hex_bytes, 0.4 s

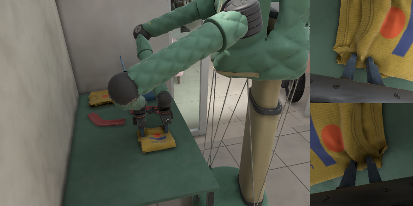R 3 902 1226, 0 100 0, -19 0 98, 23. L -136 900 1198, 0 100 0, 19 0 -98, 23. Base. Camera 923, -3 50 86, 100 7 0

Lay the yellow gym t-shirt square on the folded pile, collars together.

8047C17FE7F37F4802E328008408057F77F17FDE26800800800
